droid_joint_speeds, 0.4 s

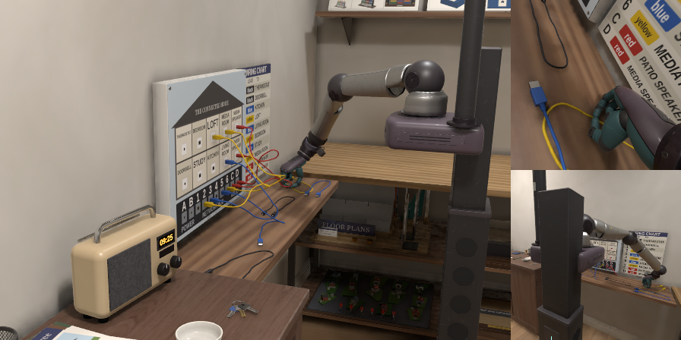R joints 35 99 -33 38 -93 -62 56, 564 -367 -2, 3 -4 -100, 80 60 0, 0, tips 18 36 106, 20 49 107, 7 45 63, -10 43 56, -22 42 51. Torso joints 865. Base. Camera -32 1818 624, 31 -92 -24, -95 -33 1

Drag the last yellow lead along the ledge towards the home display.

[-0.05, -0.01, 0.02, 0.03, 0.07, 0.15, 0.12, 1.00, 0.000, 0.000, 0.000, 0.000, 0.000, 0.000, 0.000, 0.000, 0.000, 0.000, 0.000, 0.000, 0.000, 0.000, 0.000, 0.000, 0.000, 0.000, 0.000]
